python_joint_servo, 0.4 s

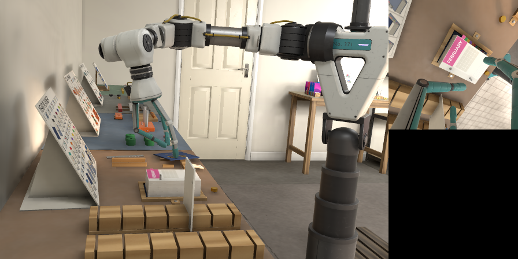R joints 97 62 -106 76 -74 87 56, 529 -370 936, -16 17 -97, -71 67 23, 108, tips 0 23 184, 68 39 200, -68 39 200. Torso joints 370. Base. Camera 1400 329 1222, -82 -54 -19, -56 82 6
arm.servo_j([1.699, 1.081, -1.852, 1.333, -1.285, 1.511, 0.976])
arm.gripper.move(0.108)
arm.move_thumb(0.000, 0.023, 0.184)
arm.move_index(0.068, 0.039, 0.200)
arm.move_middle(-0.068, 0.039, 0.200)
torso.move(0.370)
base.move(0.000, 0.000, 0.000)

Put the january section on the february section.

arm.servo_j([1.877, 1.057, -1.872, 1.641, -1.552, 1.470, 1.329])
arm.gripper.move(0.107)
